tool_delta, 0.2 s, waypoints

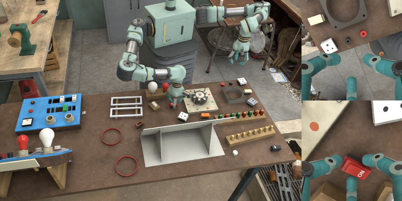R 153 1067 976, 0 100 0, -94 0 -35, 38, tips 0 -26 147, 24 14 147, -23 13 147. L 530 903 1173, 0 100 0, -95 0 -31, 42, tips 0 29 147, 25 -14 147, -25 -15 147. Base. Camera 1903, 0 73 68, 100 -1 0

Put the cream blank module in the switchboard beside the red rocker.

R500500500500500500473t500510500i494496500m508495500 L500500500500500501500t500500500i500500500m500500500 B500500500
